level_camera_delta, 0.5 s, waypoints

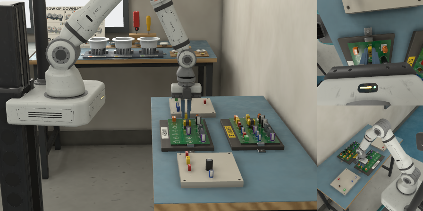R 100 634 1933, 0 100 0, 100 0 2, 10. Base. Camera 680, 0 29 96, 100 1 0

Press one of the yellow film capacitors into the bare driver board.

R500510500500500500491
